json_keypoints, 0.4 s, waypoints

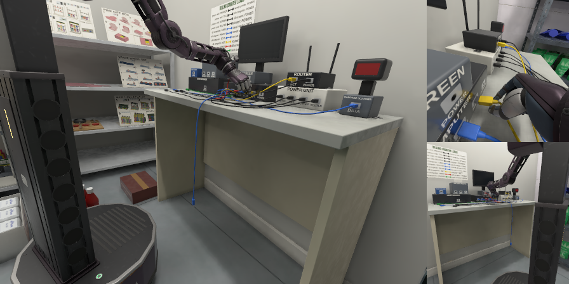R 548 -403 888, 47 -25 -85, -47 -88 0, 3, tips 12 28 105, 13 50 106, 5 37 62, -8 33 55, -18 33 50. Base. Camera -300 -776 939, 80 51 -31, 55 -83 6
{"arm": {"points": [492.1, -373.4, 990.0, 553.5, -393.3, 888.2, 542.8, -413.4, 888.2], "thumb": [12.4, 28.3, 104.8], "index": [13.3, 50.4, 105.7], "middle": [5.4, 36.9, 62.5], "ring": [-8.2, 33.5, 55.2], "little": [-18.2, 33.2, 49.6]}, "base": [0.0, 0.0, 0.000]}

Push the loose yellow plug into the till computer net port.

{"arm": {"points": [503.1, -374.0, 990.2, 563.9, -395.1, 888.5, 554.6, -412.8, 888.5], "thumb": [15.4, 53.4, 93.0], "index": [17.8, 26.0, 92.8], "middle": [5.4, 37.0, 58.7], "ring": [-8.2, 34.0, 52.7], "little": [-17.5, 33.2, 47.2]}, "base": [-0.1, 0.0, -0.001]}
